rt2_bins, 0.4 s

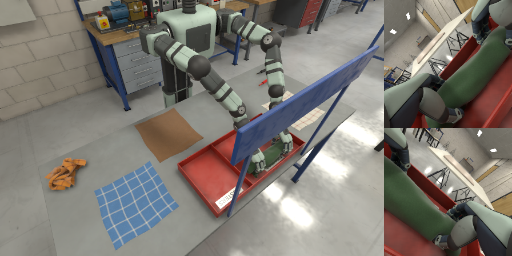R 658 -61 26, 6 11 -99, 99 -12 5, 41, tips 13 13 104, 18 66 105, 3 66 106, -10 66 102. L 658 93 23, 4 -11 -99, -99 12 -5, 46, tips 13 -10 104, 18 -69 105, 4 -68 105, -11 -69 102. Base. Camera 901 -571 770, -57 39 -72, 57 82 -1

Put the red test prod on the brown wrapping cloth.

0 129 128 134 128 128 128 126 128 128 128 128 128 128 128 128 128 128 128 128 128 128 134 128 128 128 109 128 128 128 128 128 128 128 128 128 128 128 128 128 128 128
